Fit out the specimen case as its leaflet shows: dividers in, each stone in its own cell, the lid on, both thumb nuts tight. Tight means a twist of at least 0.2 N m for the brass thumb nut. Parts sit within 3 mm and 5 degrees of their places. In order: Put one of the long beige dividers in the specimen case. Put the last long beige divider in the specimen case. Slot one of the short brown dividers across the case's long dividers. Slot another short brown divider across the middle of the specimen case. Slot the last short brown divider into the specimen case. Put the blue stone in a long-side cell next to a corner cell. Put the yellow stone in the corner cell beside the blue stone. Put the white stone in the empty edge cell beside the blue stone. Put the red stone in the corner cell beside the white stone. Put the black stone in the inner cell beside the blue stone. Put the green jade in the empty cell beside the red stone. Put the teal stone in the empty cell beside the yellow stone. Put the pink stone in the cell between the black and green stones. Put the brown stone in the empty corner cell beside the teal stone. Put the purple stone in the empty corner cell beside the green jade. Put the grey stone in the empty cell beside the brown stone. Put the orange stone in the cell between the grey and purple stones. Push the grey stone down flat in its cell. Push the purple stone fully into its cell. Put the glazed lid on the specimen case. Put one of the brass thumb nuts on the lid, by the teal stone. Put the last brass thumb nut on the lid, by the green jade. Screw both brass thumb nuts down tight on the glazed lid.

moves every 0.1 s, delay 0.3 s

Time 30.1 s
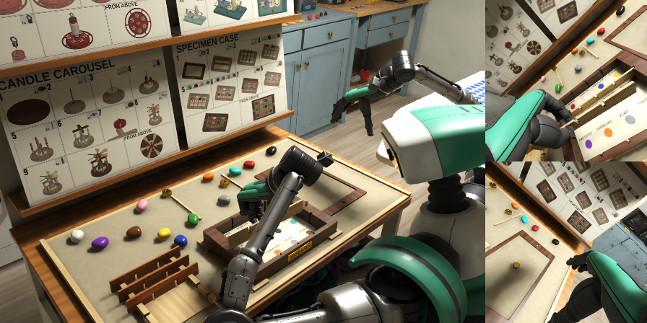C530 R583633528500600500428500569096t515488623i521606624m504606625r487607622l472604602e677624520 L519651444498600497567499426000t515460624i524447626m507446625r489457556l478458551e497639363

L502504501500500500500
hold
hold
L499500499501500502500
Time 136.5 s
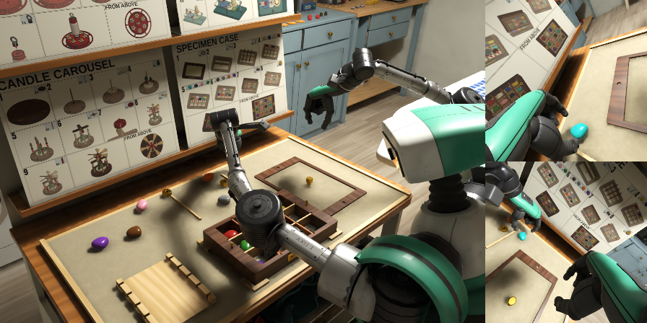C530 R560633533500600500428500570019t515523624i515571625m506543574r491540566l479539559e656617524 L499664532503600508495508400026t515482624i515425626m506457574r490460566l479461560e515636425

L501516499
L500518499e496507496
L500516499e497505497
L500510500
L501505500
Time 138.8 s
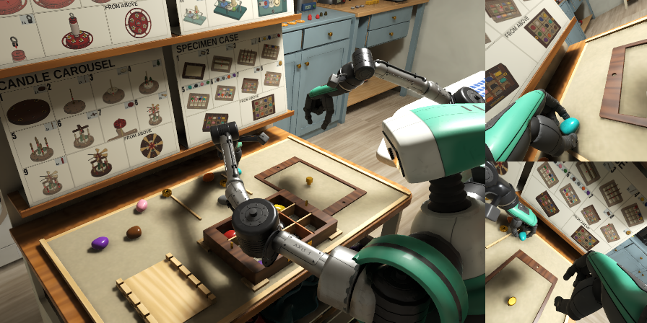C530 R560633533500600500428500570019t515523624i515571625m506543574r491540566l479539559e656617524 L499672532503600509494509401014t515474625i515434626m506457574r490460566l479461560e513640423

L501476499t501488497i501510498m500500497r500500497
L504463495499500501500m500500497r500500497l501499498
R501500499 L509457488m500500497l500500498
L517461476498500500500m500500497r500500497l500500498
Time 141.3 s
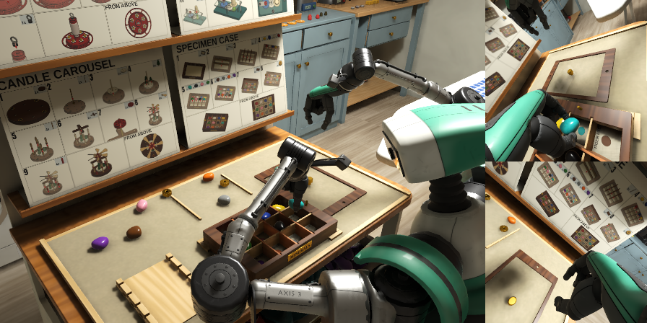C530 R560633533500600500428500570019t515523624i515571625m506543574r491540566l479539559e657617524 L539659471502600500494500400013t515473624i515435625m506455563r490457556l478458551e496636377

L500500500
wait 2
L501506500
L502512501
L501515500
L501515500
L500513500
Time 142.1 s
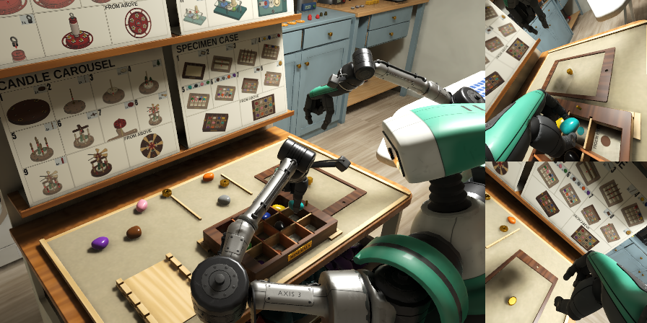C530 R560633533500600500428500570019t515523624i515571625m506543574r491540566l479539559e657617524 L539661472502600500494500400013t515473624i515435625m506455563r490457556l478458551e496638377

L500509500
L500505500
hold
hold
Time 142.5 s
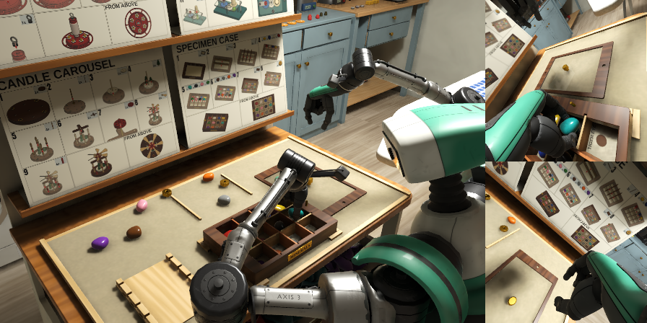C530 R560633533500600500428500570019t515523624i515571625m506543574r491540566l479539559e657617524 L539667472502600500494500400013t515473624i515435625m506455563r490457556l478458551e496640376

Lt500492499i501508498
L500499499t500497499i500503499
L500498499t500501500i500499500
L500498500t500501500i500499500
L500497500t500502500i500498500
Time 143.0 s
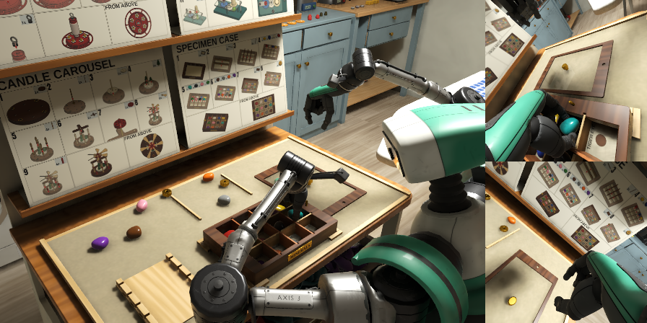C530 R560633533500600500428500570019t515523624i515571625m506543574r491540566l479539559e657617524 L539667472502600500494500400013t515473624i515435625m506455563r490457556l478458551e496640376

L500494500t500502500i500498500
L500486500500499500500i500495500m500501503r500502502l500501502
L498477500500497500500m500502507r500501504l501502503
L484471502501490499500t500501500i500498500m500502507r500503504l501502506e500485498
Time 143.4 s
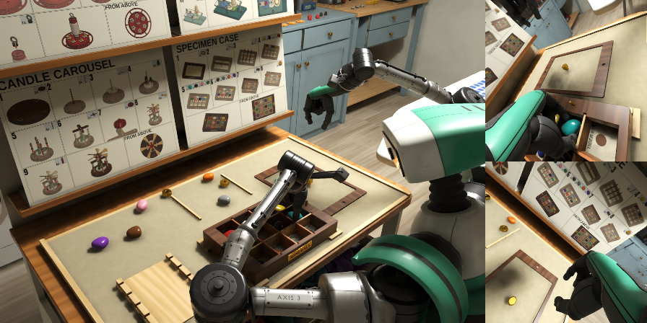C530 R560633533500600500428500570019t515523624i515571625m506543574r491540566l479539559e657617524 L539666472502600500494500400017t515475624i515433625m506455563r490457556l478458551e496640376

L468471503502483499500m500501507r500501506l500500504
L454480504502478498500m500500505r500501503l500500503
L446491505502477498500m500500502r500500502l500500502
L442498506502477498500m500499502r500500502
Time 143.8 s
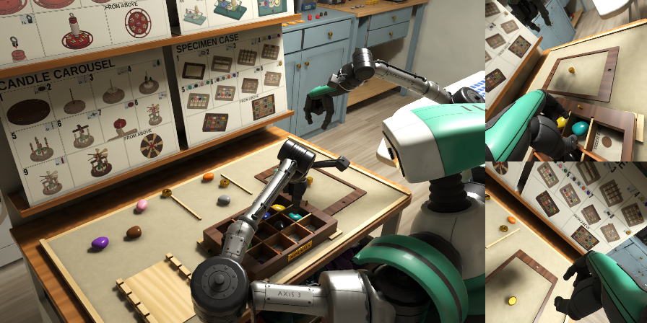C530 R560633533500600500428500570019t515523624i515571625m506543574r491540566l479539559e657617524 L535657473503600501504501400019t515477624i515429626m506457569r490459560l479460555e496635376

L443499506503477498500l500500502
L443500506503476498500r500500502l500500501
L443500506502476499500r500500502e500497502
L443500506502477499500l501501501e500496505
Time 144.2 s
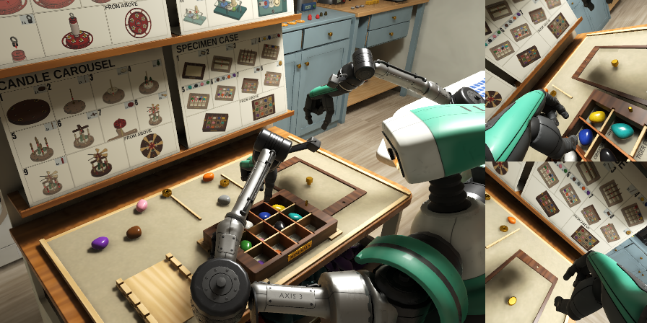C530 R560633533500600500428500570019t515523624i515571625m506543574r491540566l479539559e657617524 L513653475506600505535502406019t515477624i515429626m506457573r490460564l478460558e496635373

L443499506503477499500e500497509
L443499506503477499500e500498513
L443499507502476499500e500497518
L443500507502476499500e501497520
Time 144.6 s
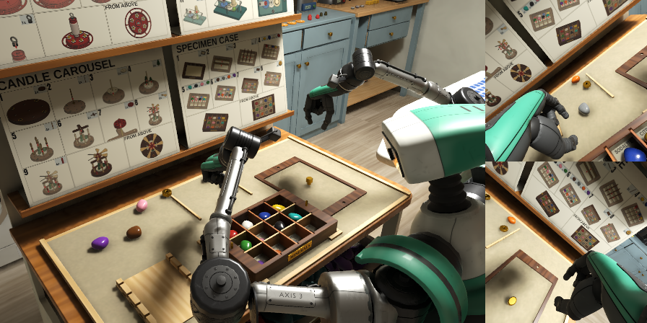C530 R560633533500600500428500570019t515523624i515571625m506543574r491540566l479539559e657617524 L489653479507599510564503423020t515477624i515429626m506456574r490460566l479461559e496634375

L443501507502477499500e501497525
L443500506503477499500e503495526
L444503506503476499500
L448508506503477499500
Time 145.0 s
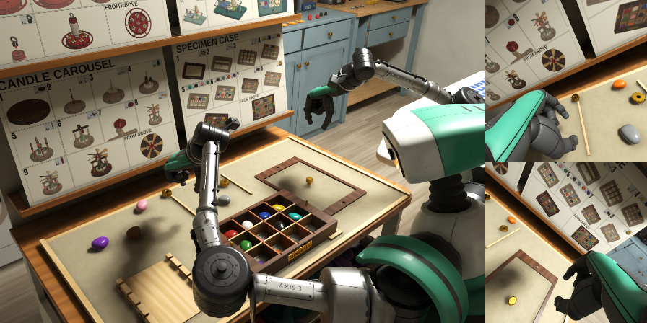C530 R560633533500600500428500570019t515523624i515571625m506543574r491540566l479539559e657617524 L465653482506599514586502449020t515477624i515429626m506456574r490460566l479461560e496633384

L457519506502479499500
L472523504501483500500
L487521503501488501500
L496513501
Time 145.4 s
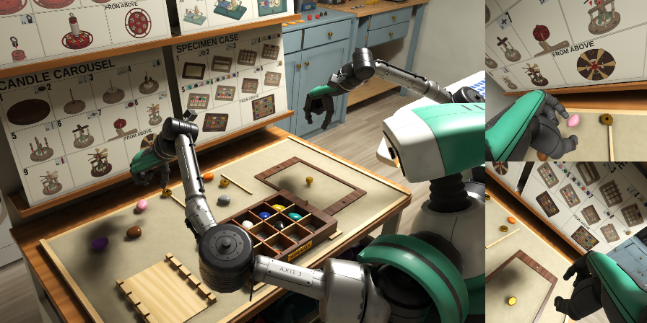C530 R560633533500600500428500570019t515523624i515571625m506543574r491540566l479539559e657617524 L443656485504598519598500479020t515477624i515429626m506456574r490460566l479461560e499632397

hold
L501500500
L501500500500500500500
Lt500503500i500497500
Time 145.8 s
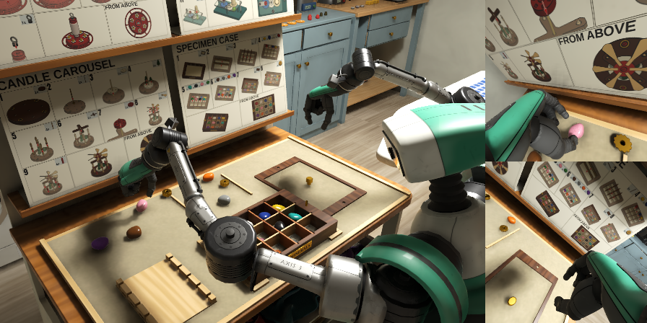C530 R560633533500600500428500570019t515523624i515571625m506543574r491540566l479539559e657617524 L437663486501598520600500494020t515477624i515429626m506456574r490460566l479461560e500634400

L500502501t500505500i500495500
L500505502
L501511501500499500500
L501515501
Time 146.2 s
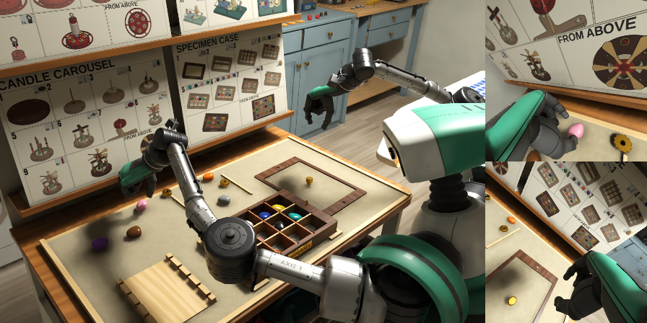C530 R560633533500600500428500570019t515523624i515571625m506543574r491540566l479539559e657617524 L437664486501598520600500494022t515478624i515428626m506456574r490460566l479461560e500634400

L500517500
L500515500
L500511500
L500506500
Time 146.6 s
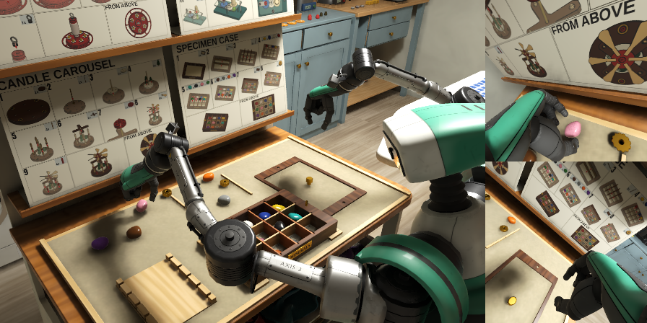C530 R560633533500600500428500570019t515523624i515571625m506543574r491540566l479539559e657617524 L437668486501598520600500495027t515482624i515424626m506456574r490460566l479461560e500636400

hold
hold
hold
L501500499t500495500i500505500
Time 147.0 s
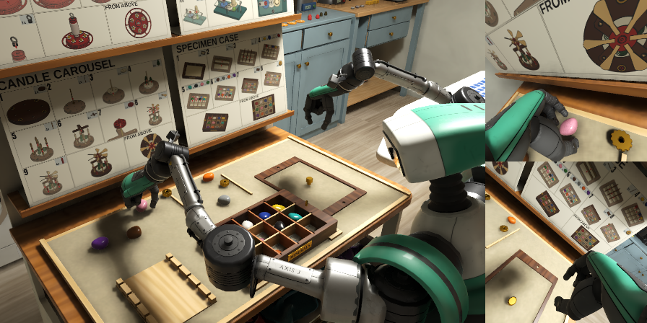C530 R560633533500600500428500570019t515523624i515571625m506543574r491540566l479539559e657617524 L437673487501598520600500494027t515482624i515424626m506456574r490460566l479461560e499639399

hold
L500501500t500495500i500505500
Lt500496500i500506500
L500500500t500497500i500506500
Lt500497500i500506500
